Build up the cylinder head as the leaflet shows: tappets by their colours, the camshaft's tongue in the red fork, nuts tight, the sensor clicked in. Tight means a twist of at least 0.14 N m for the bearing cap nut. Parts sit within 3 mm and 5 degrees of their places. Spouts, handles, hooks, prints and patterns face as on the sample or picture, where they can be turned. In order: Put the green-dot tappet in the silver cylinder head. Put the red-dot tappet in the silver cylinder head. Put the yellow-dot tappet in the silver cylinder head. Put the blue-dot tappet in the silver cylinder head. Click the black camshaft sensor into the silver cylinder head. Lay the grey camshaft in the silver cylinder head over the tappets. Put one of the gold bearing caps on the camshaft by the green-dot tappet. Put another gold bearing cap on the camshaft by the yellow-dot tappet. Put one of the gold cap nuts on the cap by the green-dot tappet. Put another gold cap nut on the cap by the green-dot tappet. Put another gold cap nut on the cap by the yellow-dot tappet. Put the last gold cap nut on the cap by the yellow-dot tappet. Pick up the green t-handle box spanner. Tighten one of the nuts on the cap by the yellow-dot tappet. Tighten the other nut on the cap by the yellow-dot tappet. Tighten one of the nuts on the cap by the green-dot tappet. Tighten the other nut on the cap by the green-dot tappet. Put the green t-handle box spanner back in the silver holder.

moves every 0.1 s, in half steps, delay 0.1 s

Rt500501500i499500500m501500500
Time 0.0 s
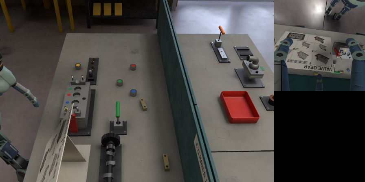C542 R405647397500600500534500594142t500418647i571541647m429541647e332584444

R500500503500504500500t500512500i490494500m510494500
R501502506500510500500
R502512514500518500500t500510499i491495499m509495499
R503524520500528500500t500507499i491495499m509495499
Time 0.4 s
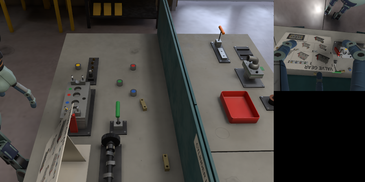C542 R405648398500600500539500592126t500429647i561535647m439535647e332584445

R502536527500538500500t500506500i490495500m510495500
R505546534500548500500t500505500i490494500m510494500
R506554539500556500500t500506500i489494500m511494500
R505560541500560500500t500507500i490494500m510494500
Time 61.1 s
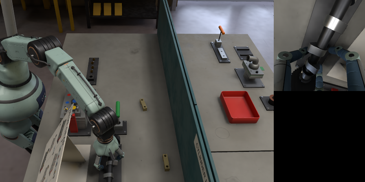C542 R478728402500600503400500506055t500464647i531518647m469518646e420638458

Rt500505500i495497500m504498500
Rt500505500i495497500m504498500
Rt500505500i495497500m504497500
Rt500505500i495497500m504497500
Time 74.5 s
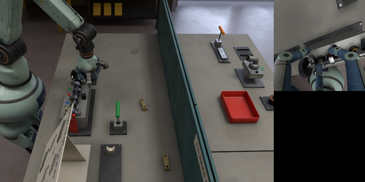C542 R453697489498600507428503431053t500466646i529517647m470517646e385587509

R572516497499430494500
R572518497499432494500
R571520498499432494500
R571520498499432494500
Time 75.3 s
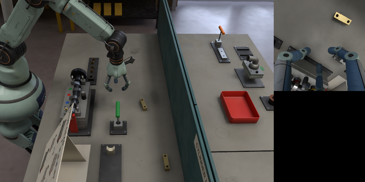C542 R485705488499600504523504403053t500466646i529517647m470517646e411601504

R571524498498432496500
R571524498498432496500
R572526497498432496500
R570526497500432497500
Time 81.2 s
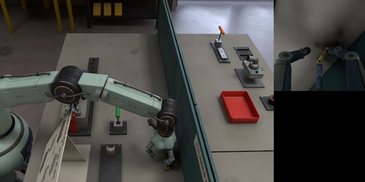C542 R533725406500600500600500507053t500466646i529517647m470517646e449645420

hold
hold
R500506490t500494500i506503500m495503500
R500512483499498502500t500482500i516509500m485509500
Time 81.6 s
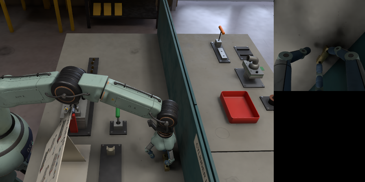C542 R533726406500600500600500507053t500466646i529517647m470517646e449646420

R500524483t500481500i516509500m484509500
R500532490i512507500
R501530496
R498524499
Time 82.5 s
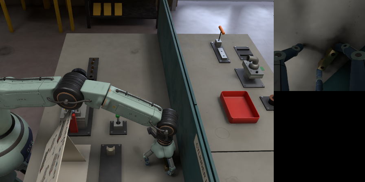C542 R533734403500600500600500508092t500446647i546527647m454527646e450651419

Ri482489500m518490501
Ri482489500m517490501
Ri482490499m517491500
Ri479493498m520493498
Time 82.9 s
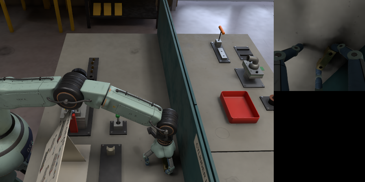C542 R533733403500600500600500508080t500446647i540519648m459520648e450651419

Ri480496498
Ri480498497m520496497
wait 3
R500488500
R499470502
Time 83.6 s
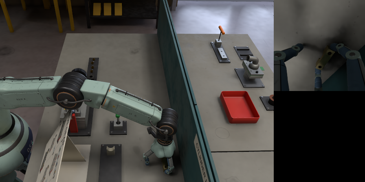C542 R533733403500600500600500508079t500446647i540517649m459518649e450650419

R496448505
R490434510500504500500
R478418523500512500500
R464410538500518500500
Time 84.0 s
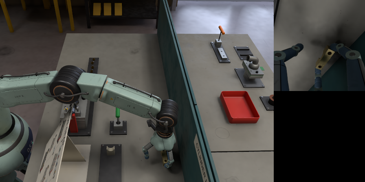C542 R531721405500600500600500506079t500446647i540517649m459518649e448644420

R449414555500522500500
R439424565502528501500
R433438570500532503500
R427446575500534503500
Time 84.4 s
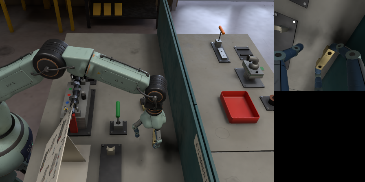C542 R520704417500600500599500487079t500446647i540517649m459518649e438623426

R425456577500534500500
R423464580500536500500
R423470583502536501500
R423474583502536501500
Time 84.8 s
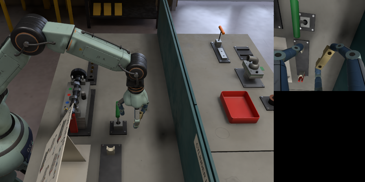C542 R503695434501600499592499461079t500446647i540517649m459518649e423605434

R422480581500536503500
R421484583500538503500
R422486584502538501500
R421488583502538501500
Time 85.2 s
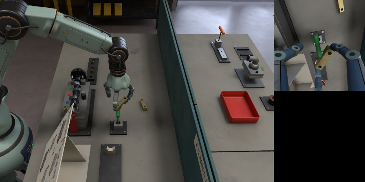C542 R486691452500600499578500437079t500446647i540517649m459518649e408595439

R421492583502538501500
R421494583502536501500
R421496583502536501500
R422500584502538501500
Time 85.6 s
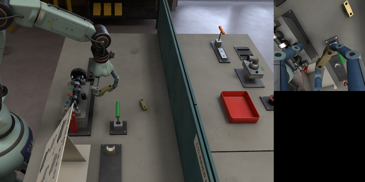C542 R468689470500600500557500418079t500446647i540517649m459518649e396589442

R422502584502538501500
R421504583502538501500
R422506581502536501500
R425510581502536501500
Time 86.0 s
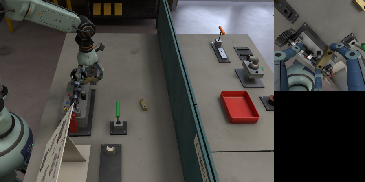C542 R450690488500600500532500405079t500446647i540517649m459518649e388587444

R436512569502532501500
R447512558502526501500
R459512545500520503500
R470514530500514503500
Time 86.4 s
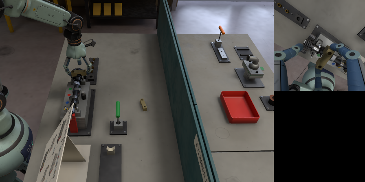C542 R437692502500600500510500401079t500446647i540517649m459518649e385586447

R485516516
R495518506
hold
hold
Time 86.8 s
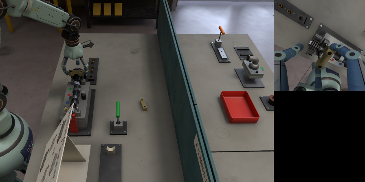C542 R434696505499600500506500400079t500446647i540517649m459518649e386587449

hold
R500500500501502498500
R503504502501506498500
R504506505500510500500
R502508504500508500500
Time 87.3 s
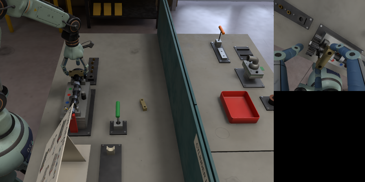C542 R434696505500600501504501400079t500446647i540517649m459518649e387587450

R500510503500504500500
R500510500
R500510500
R500510500
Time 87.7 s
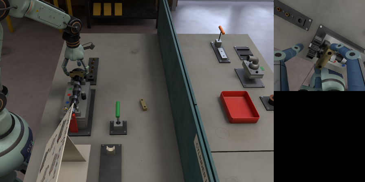C542 R434698506500600501500501400079t500446647i540517649m459518649e388588451

R500510500
R500510500
R500512500
R500512500
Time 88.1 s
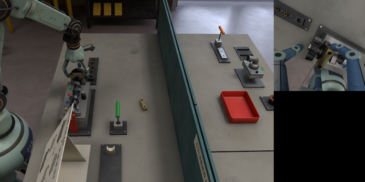C542 R434700506500600501500501400079t500446647i540517649m459518649e389588452

R501510498
R500510500
R500510500
R500510500
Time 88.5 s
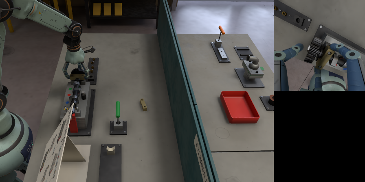C542 R434703506500600501500501400079t500446647i540517649m459518649e390589453

R500510500
hold
hold
Ri486496498m514496498
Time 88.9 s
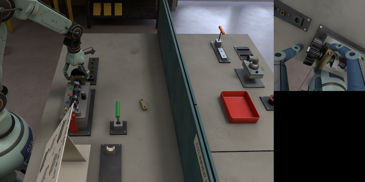C542 R434705506500600501500501400079t500446647i540517649m459518649e390589454

Ri495499500m505499500
Rt500499500i501501500m499501500
Rt500496500i503503500m497502500
Rt500494500i504503500m496503500
Ri512511498m490510498
Rt500499500i508509498m493508498
Rt500504500i504507498m497506498
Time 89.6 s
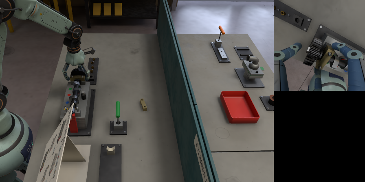C542 R434705506500600501500501400091t500441647i546521649m454521649e390589454

Rt500505500i499502499m501502499
Ri498501499
R500498500
R500486500i499500500m501500500
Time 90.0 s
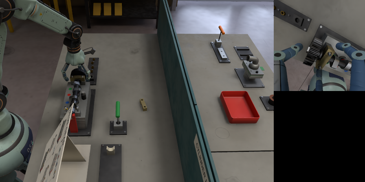C542 R434705506500600501500501400095t500445647i549527647m452527647e390589454

R500472500
R506466499500496500500
R514468498500492500500
R526478495500484500500
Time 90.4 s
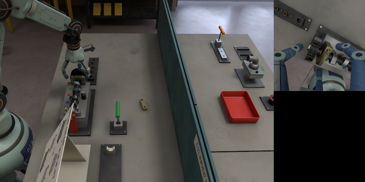C542 R435700506500600501501501400094t500445647i548527647m452527647e389588452

R540488493500474500500
R556500489500466500500
R565508486500458500500
R572518484500450500500
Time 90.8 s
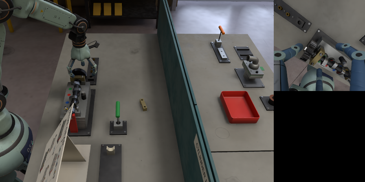C542 R443697504500600501519501402094t500445647i548527647m452527647e391589452

R576524482498446499500
R580530480500442497500
R578534479501442498500
R577536477501442498500
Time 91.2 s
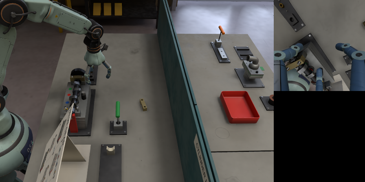C542 R460702500499600500556501417094t500445647i548527647m452527647e401594456

R575536476500442497500
R575534476500442497500
R575534476500442500500
R576534475500442500500
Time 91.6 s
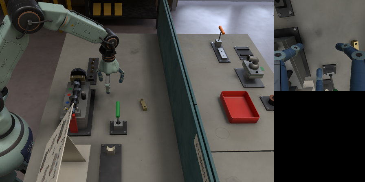C542 R477709496500600501586501449094t500445647i548527647m452527647e413602458

R576534475500444497500
R578530476500446497500
R578528476501446498500
R571526478501454498500
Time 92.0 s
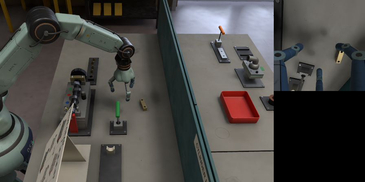C542 R494716490499600500599501490094t500445647i548527647m452527647e425612458

R562522481498460499500
R548520486498470499500
R537520490501478498500
R519520494501488498500
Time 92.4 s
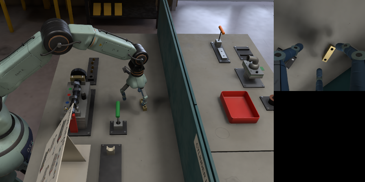C542 R507721486499600500598501520094t500445647i548527647m452527647e434623458

R507518498
R500512500
hold
hold
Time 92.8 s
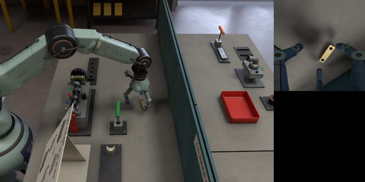C542 R510725485500600500597500525094t500445647i548527647m452527647e437626458

hold
R503512502500498500500t500499500i499500500
R506524502t500504500i493497500m507496500
R504528501t500499500i499500500m501500500
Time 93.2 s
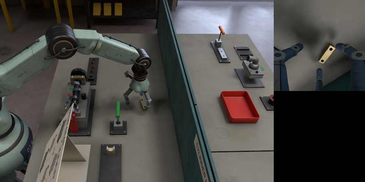C542 R511727486500600500597500526094t500445647i548527647m452527647e437627458

R502528501498500499500t500507500i492495500m508495500
R500524500t500499500i502501500m498501500
R500518500
R500510500t500497500
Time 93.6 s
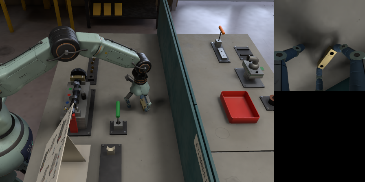C542 R511732486500600500597500526086t500448647i544525647m457525647e439630459

R500504500
Rm499501500
hold
Rt500488500i491495500m509495500
Rt500489501i482489500m518489500
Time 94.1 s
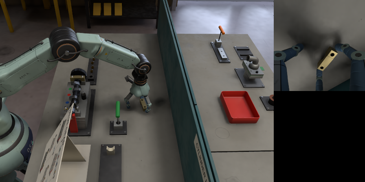C542 R511733486500600500597500526091t500446647i546527647m454527647e439630459

Rt500485499i482490500m518490500
Rt500487499i482491499m518491499
Rt500487499i479493498m521493498
Rt500490499i480495498m520495498
